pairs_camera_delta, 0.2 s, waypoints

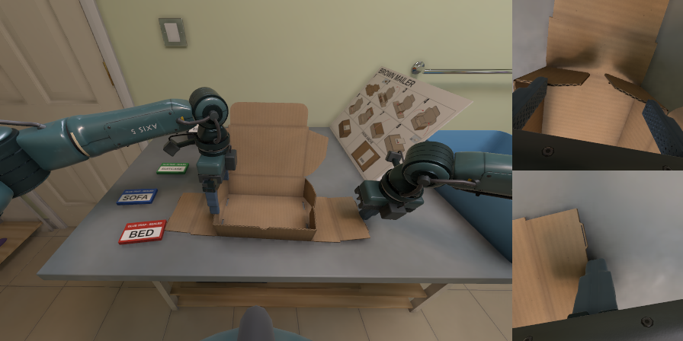R 274 110 501, -5 58 82, 100 8 0, 0. L -89 50 491, -1 79 61, 7 -61 79, 107. Base. Head 0 38. Camera 417, 0 -79 -61

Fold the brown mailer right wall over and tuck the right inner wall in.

R: position x=-5 y=-1 z=+0 rotation rx=+2.4 ry=+1.4 rz=+6.9 grip=+1 | L: position x=+0 y=+19 z=+11 rotation rx=-0.5 ry=+0.1 rz=+0.0 grip=+1 | base forward=+0 left=+0 turn_left=+0.0
